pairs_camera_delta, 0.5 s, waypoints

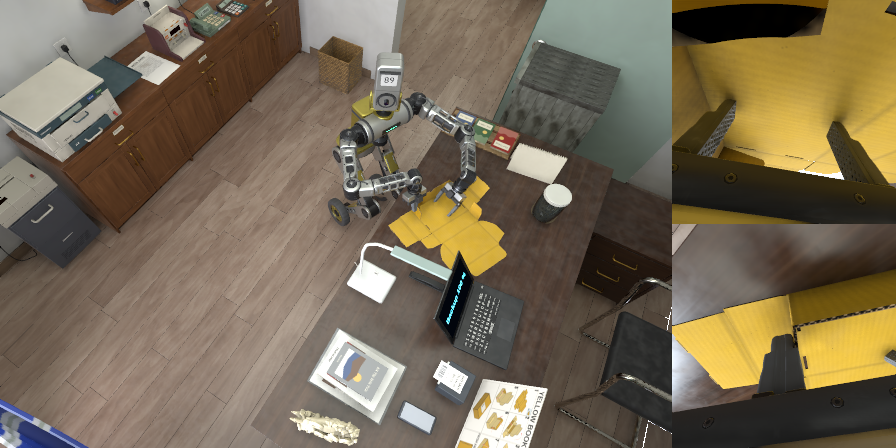R 387 -75 2043, 14 67 73, 83 -47 28, 0. L 542 -86 2099, -43 68 59, 55 72 -43, 94. Base. Camera 2540, 0 -51 -86

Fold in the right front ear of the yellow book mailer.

R: position x=+40 y=-50 z=+14 rotation rx=+2.5 ry=-1.1 rz=+0.6 grip=+40 | L: position x=+1 y=+7 z=+12 rotation rx=+0.7 ry=+0.7 rz=-0.4 | base forward=+0 left=+0 turn_left=+0.0
